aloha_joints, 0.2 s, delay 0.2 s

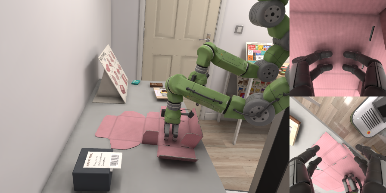R joints -2 -53 64 100 135 127 0, 352 -191 99, 16 0 -99, -72 69 -12, 92, tips 18 -54 146, 18 54 146, -18 54 147, -18 -54 147. L joints -22 4 19 79 135 126 66, 467 40 -1, 1 0 -100, 3 100 0, 23, tips 18 19 129, 18 -20 129, -18 -20 130, -18 20 130. Torso joints 747. Base. Camera 563 852 543, 3 -92 -40, -100 -6 6
[-0.387, 0.068, 0.330, 1.375, 2.365, 2.197, 1.156, 0.18, 0.018, 0.019, 0.129, 0.018, -0.020, 0.129, -0.018, -0.020, 0.130, -0.018, 0.020, 0.130, -0.033, -0.920, 1.110, 1.741, 2.350, 2.211, 0.007, 0.73, 0.018, -0.054, 0.146, 0.018, 0.054, 0.146, -0.018, 0.054, 0.147, -0.018, -0.054, 0.147, 0.747, 0.000, 0.000, 0.000]

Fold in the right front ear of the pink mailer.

[-0.385, 0.077, 0.301, 1.356, 2.396, 2.151, 1.184, 0.20, 0.018, 0.020, 0.131, 0.018, -0.021, 0.132, -0.018, -0.020, 0.131, -0.018, 0.020, 0.131, 0.043, -0.858, 0.961, 1.701, 2.484, 1.996, -0.059, 0.73, 0.018, -0.054, 0.146, 0.018, 0.054, 0.146, -0.018, 0.054, 0.147, -0.018, -0.054, 0.147, 0.746, 0.000, 0.000, 0.000]
